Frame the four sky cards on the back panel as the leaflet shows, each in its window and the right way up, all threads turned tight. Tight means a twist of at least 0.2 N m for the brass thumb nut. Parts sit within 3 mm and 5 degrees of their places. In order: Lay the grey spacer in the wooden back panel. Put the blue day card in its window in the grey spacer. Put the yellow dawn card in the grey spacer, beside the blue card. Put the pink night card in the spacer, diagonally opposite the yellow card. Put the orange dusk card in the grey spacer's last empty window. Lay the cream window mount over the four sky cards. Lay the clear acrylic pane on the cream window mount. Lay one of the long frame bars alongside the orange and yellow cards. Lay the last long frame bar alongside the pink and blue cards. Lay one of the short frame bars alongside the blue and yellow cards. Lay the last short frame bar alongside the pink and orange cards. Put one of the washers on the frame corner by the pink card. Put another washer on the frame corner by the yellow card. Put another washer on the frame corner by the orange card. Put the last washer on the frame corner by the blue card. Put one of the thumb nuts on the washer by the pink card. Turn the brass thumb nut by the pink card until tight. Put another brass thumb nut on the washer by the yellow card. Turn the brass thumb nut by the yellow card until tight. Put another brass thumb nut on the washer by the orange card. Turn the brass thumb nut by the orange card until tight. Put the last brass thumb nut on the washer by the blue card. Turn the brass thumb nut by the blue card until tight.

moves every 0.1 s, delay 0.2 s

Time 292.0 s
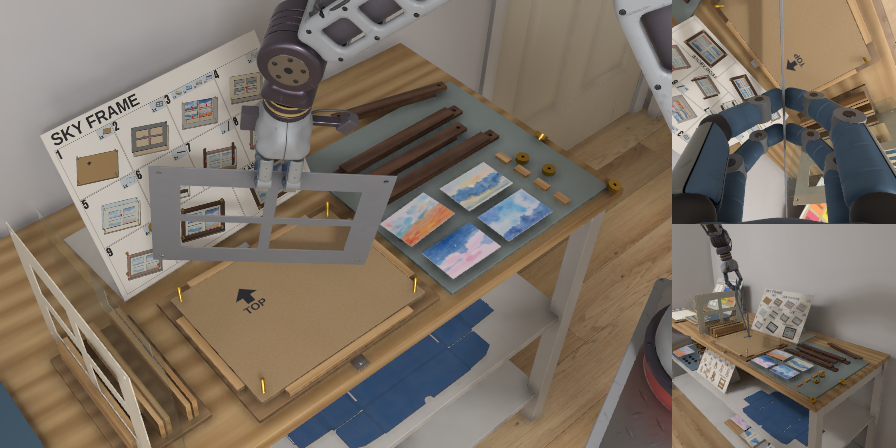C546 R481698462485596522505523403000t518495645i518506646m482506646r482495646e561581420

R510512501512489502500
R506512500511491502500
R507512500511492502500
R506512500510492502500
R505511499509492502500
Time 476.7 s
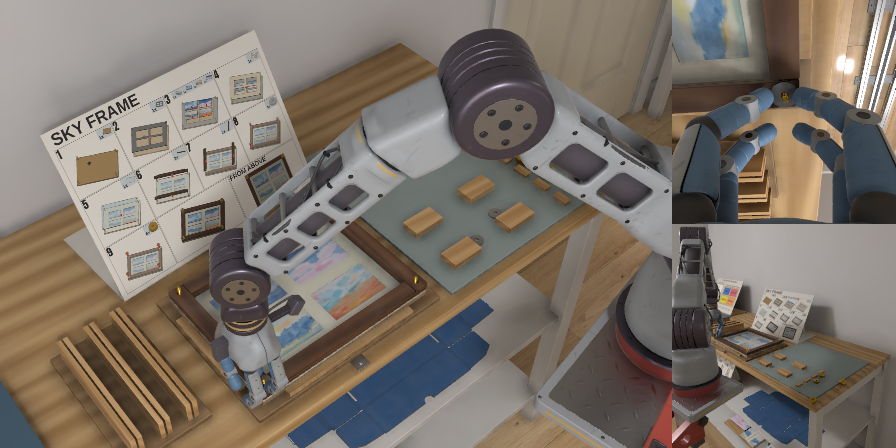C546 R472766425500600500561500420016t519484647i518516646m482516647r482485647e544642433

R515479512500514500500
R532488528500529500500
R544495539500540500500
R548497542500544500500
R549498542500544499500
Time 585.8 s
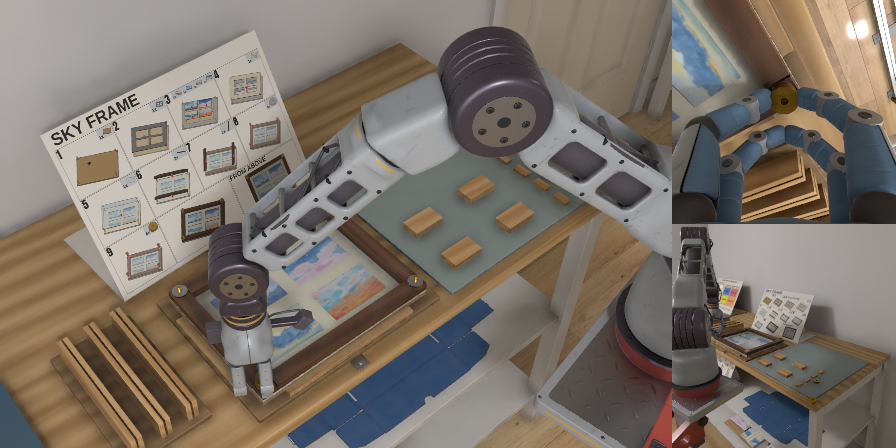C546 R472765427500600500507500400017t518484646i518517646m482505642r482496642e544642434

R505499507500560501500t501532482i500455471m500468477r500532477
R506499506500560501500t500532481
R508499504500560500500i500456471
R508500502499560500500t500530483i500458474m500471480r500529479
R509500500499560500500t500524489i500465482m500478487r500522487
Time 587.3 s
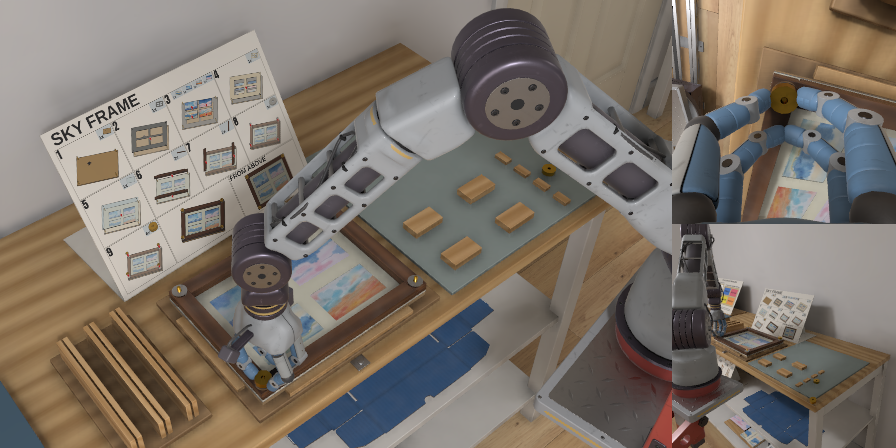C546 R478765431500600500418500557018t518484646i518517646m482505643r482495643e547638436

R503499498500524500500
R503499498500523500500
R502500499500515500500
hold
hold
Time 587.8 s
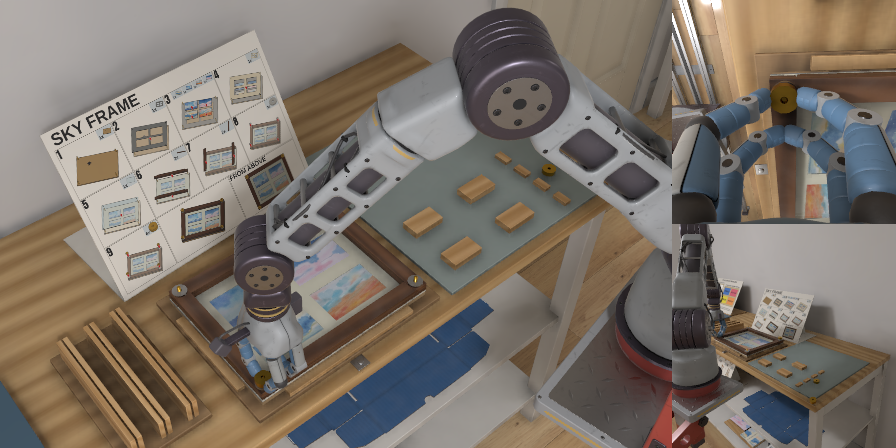C546 R479765430500600500440500580017t518484646i518517646m482505642r482496643e548637436

R501499499500509500500
R502499498500517500500
R501500499500513500500
hold
hold
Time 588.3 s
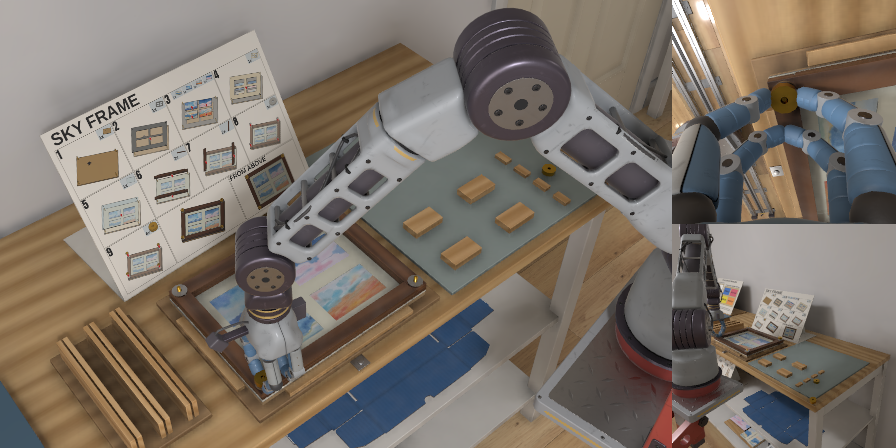C546 R480765430500600500454500589017t518484646i518517646m482505642r482496643e548637435

Rt500524488i500466482m500476485r500524485
Rt500509497i500487496m500491496r500509496
Rt501500500i500500501m500500501r500500501
Rt501500500i500501500m500501500r500499500
R501500500t500500499
Rt500500499i500500499m500500499r500500499
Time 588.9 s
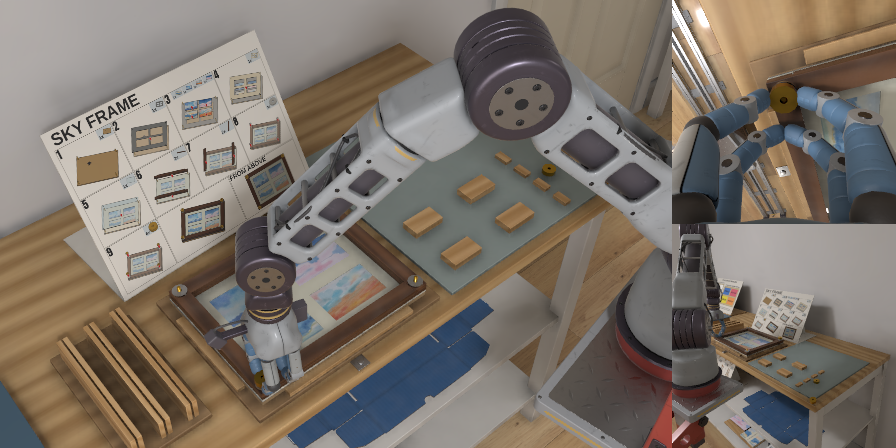C546 R480765430500600500457500590021t518482647i518519647m482507644r482494644e548637435

R500500500t500498499i500502499m500502499r500498499
Rt500494500i500506499m500509501r500491501
Rt500494500m500512502r500487502
Rt500497500i500503500m500512503r500488503
Rt500501500i500499500r500492502
Rm500505501r500495501
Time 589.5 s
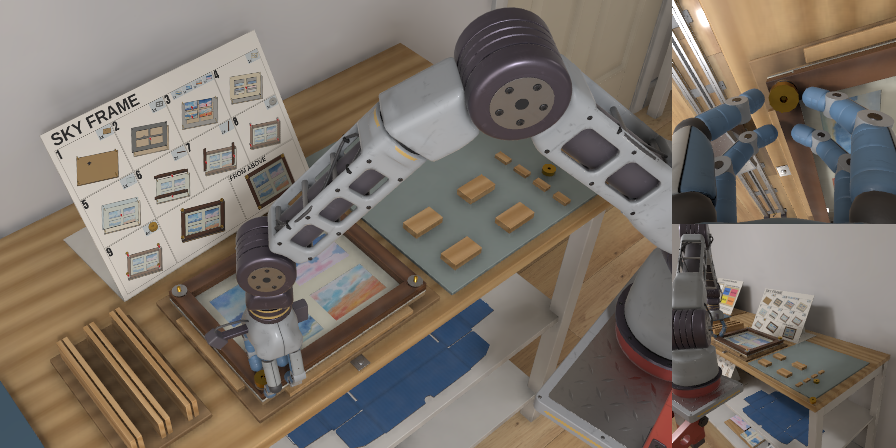C546 R480765430500600500458500591032t518476646i518524646m482514644r482486644e548637435

R500498500
R502488502500501500500
R506480506500502500500
R519483520500505500500
R533494535500509500500
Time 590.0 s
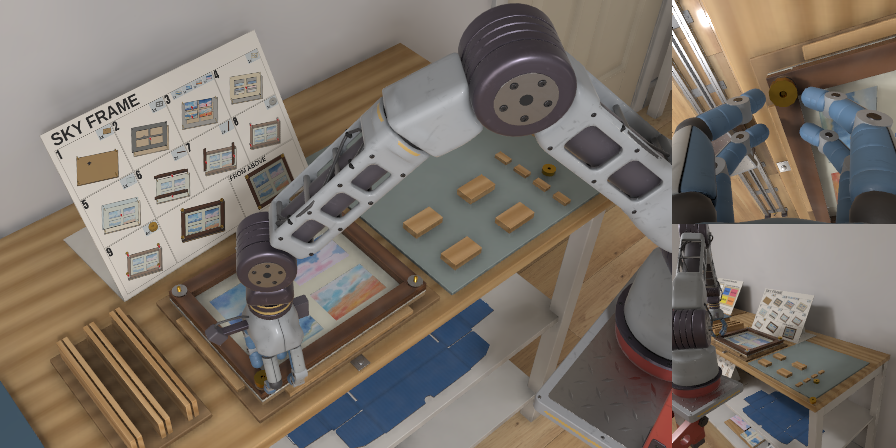C546 R480762430500600500458500591030t518477646i518523646m482523646r482477646e549636435

R541498544500512500500
R544500545500513499500
R544500545500513499500
R544500545500512500500
R543500545500512500500
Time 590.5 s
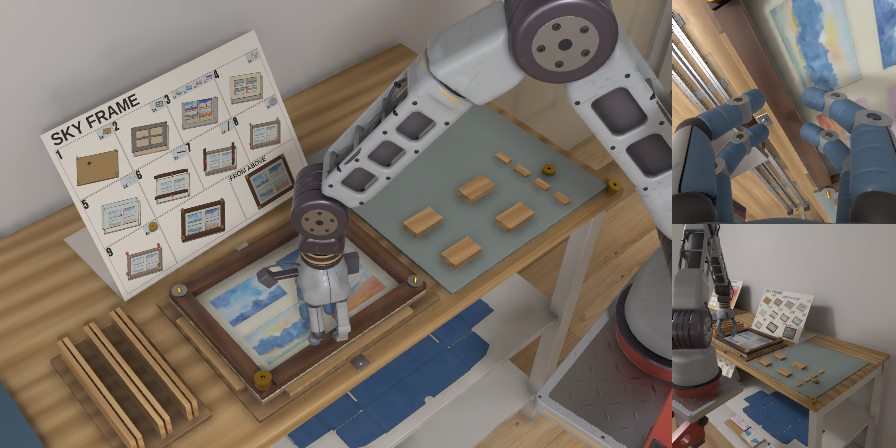C546 R499759450500600500476500597030t518477646i518523646m482523646r482477646e560626445

R543500545501512499500
R543500546501512499500
R544500545500512500500
R544500545500513500500
R543500544501513499500
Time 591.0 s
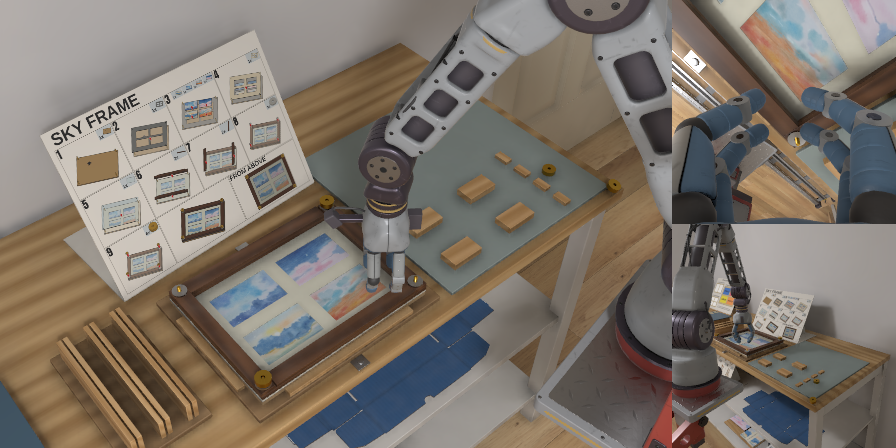C546 R523759475499600500499500600030t518477646i518523646m482523646r482477646e573619457

R545500542501512499500
R547501540501512499500
R550502536501512499500
R552503532500512499500
R554503528500512500500
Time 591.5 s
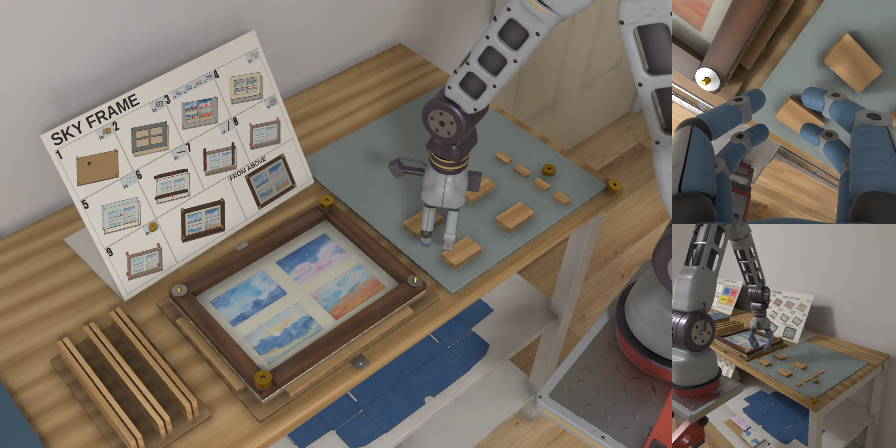C546 R547759497500600500522500598030t518477646i518523646m482523646r482477646e585615469

R556504526501512500500
R557504524501513499500
R558504524501513499500
R558504524500512499500
R557504524500512499500
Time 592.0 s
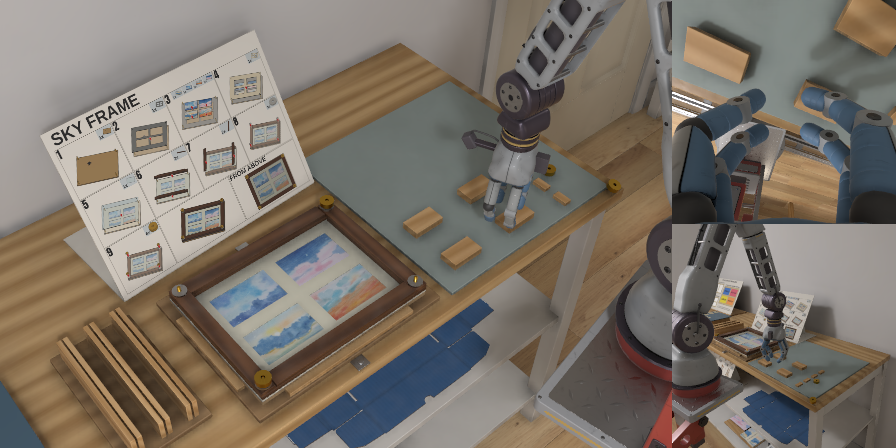C546 R577761512499600500544501590030t518477646i518523646m482523646r482477646e599613478

R557505524500512499500
R558504524501512499500
R558504525501512499500
R557504525500512499500
R556505525500512499500
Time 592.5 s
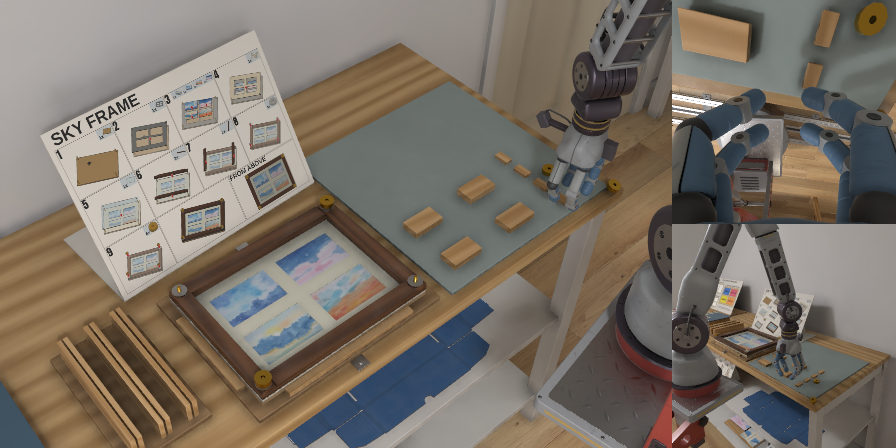C546 R608763524499600500563501578030t518477646i518523646m482523646r482477646e615614486

R553504523500512499500
R541503518500509499500
R528502513501506499500
R514502507
R504501502500501499500
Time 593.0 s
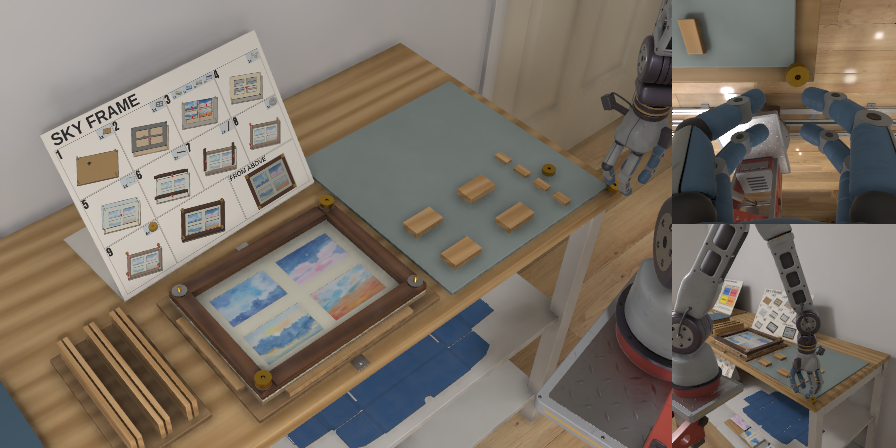C546 R634765535499600500577501564030t518477646i518523646m482523646r482477646e630617494

hold
hold
R497507504
R494515507
R494518507
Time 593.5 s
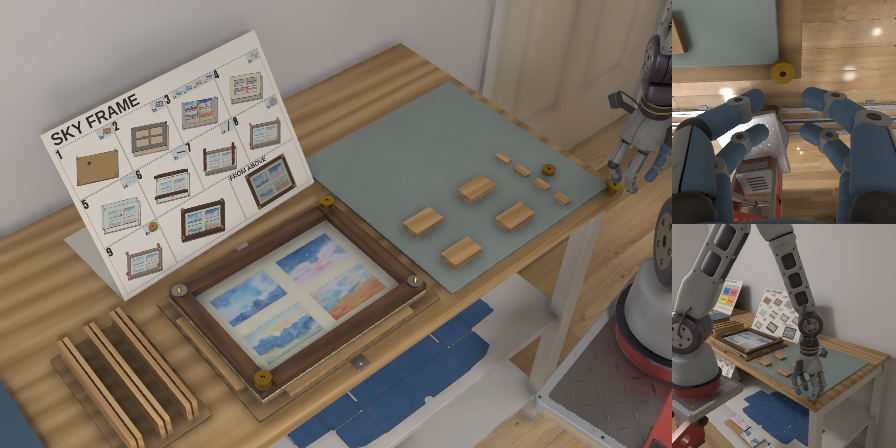C546 R636766537500600500578500562030t518477646i518523646m482523646r482477646e632618495

R496516504
R498515501
R499513500
R500507500
R500503500
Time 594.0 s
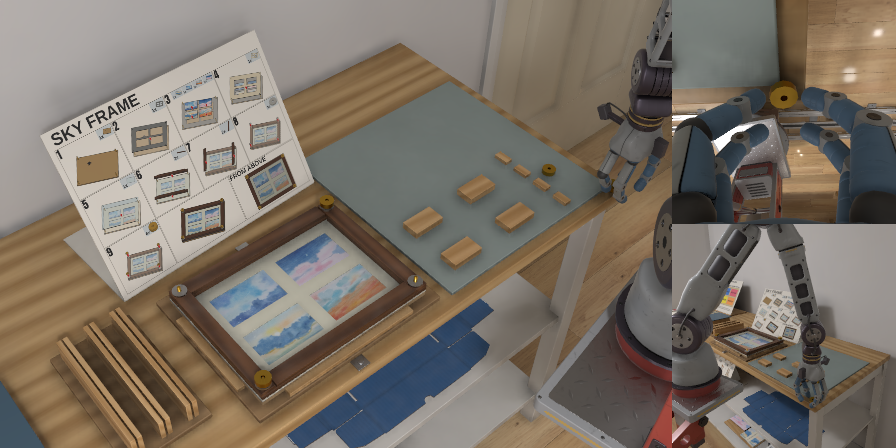C546 R634775539500600500578500562030t518477646i518523646m482523646r482477646e631624503

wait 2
Rt500501500r500501500
Rt500505500i500496500m500496500r500504500
Rt500508500i500492500m500492500r500508500
Rt500504500i500490500m500491500r500506500
Rt500499500i500501500m500496500r500504500
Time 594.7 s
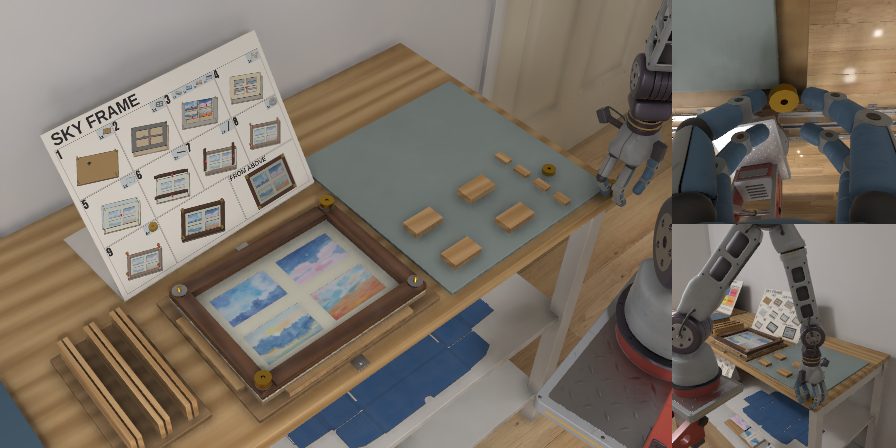C546 R634776539500600500578500562028t518479646i518522646m482522646r482478646e632625505

R500500500m500496501r500504501
Rt500506498i500494498m500497499r500504499
Rt500508498i500490498m500495498r500505498
Rt500505499i500493498m500498498r500502498
Ri500493498
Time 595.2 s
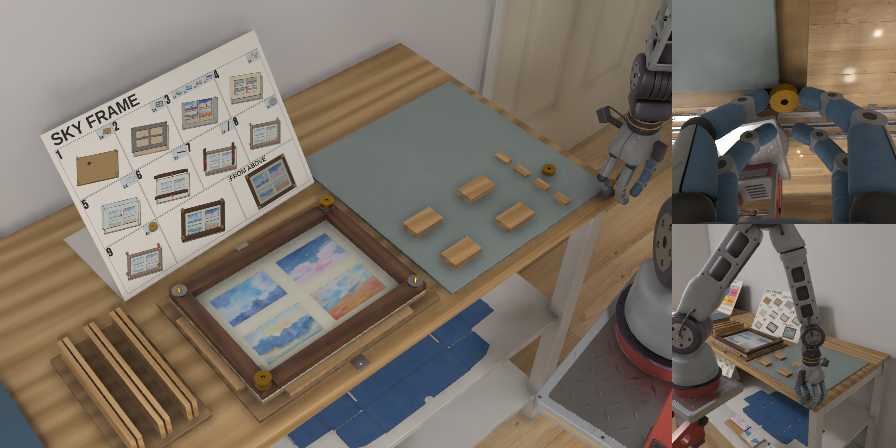C546 R634776539500600500578500562023t518481646i518520646m482514647r482486647e632625505

Rm500501500
hold
hold
R500495500
R499491500t500505498
R495491501m500499500
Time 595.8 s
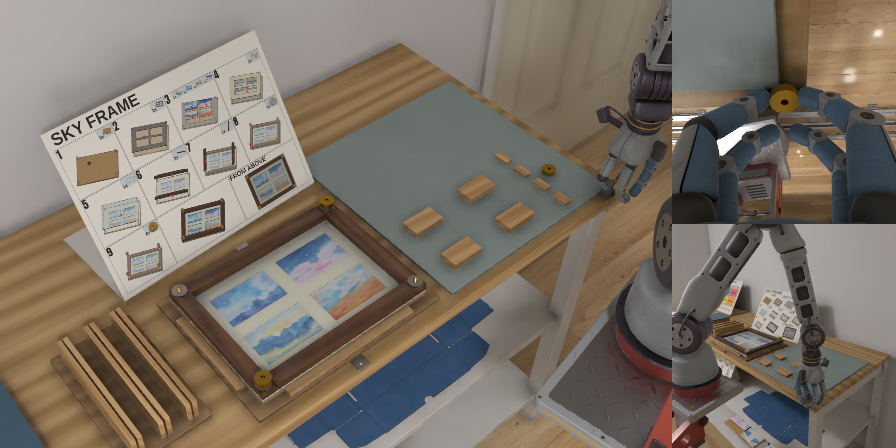C546 R634776539500600500578500562021t518482647i518519647m482512645r482488645e632625505

R491495501i500493498r500501500
R488498501
R487500501i500492498
R489501501
R492502501t500506499
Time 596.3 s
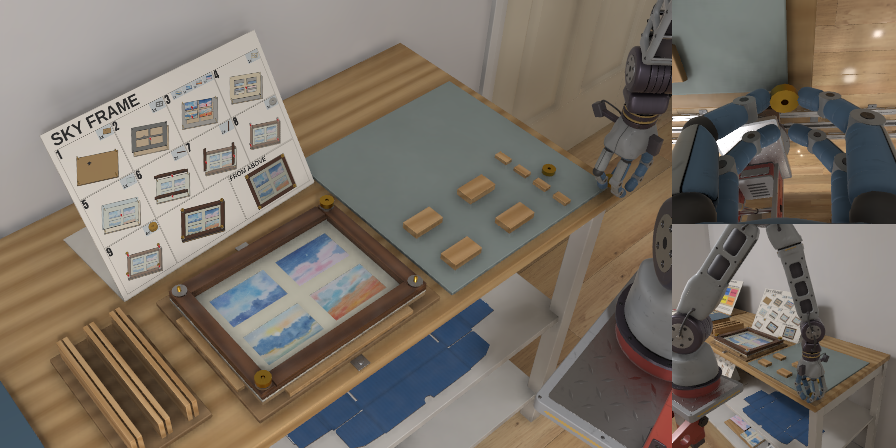C546 R631773539500600500578500562021t518482646i518519647m482511645r482489645e629623502

R496504501m500499500
R498505500t500506498
R500503500i500491497r500501500
Rm500499499
Rt500506498i500490497m500498499r500502499
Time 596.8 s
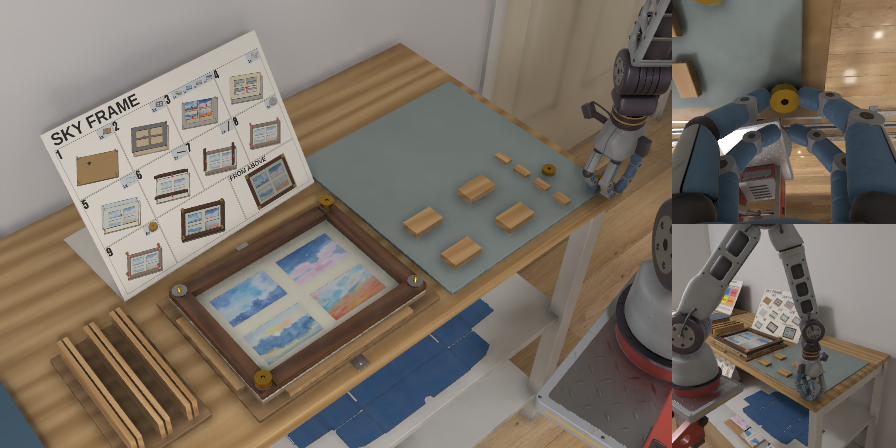C546 R627774540500600500578500562021t518482647i518519647m482510645r482489645e627624504

hold
Rt500505499i500493498
Rt500502499i500498499m500501500r500499500
Rt500499500i500501500r500499501
Rm500502500r500498501
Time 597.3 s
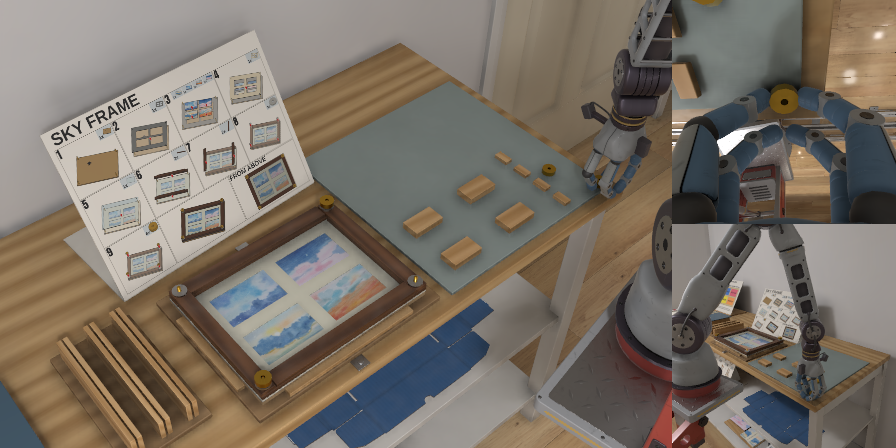C546 R627774540500600500578500562021t518482647i518519646m482509644r482491644e627624504

R500500500t500499500i500501500m500502500
R500499500t500499500i500501500m500502500r500498500
Rt500497500i500503500m500504501r500496500
Rt500497500i500503500r500496500
Rt500498500i500502500m500507502r500493501
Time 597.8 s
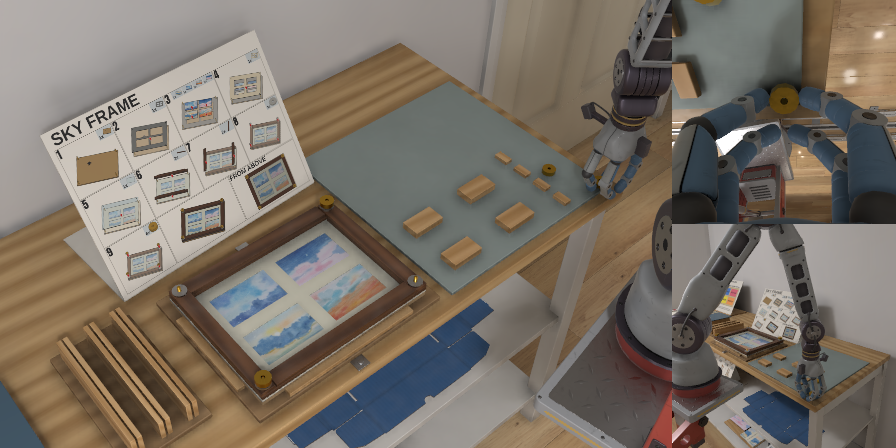C546 R627774540500600500578500562025t518480647i518521647m482511644r482489645e627624504

Rt500503500i500498500m500503502r500498502
Rt500506500i500494500m500499502r500501502
Rt500506500i500495500m500497501
Rt500506500i500495500m500497500r500504500
Rt500505498i500494498m500495498r500505498
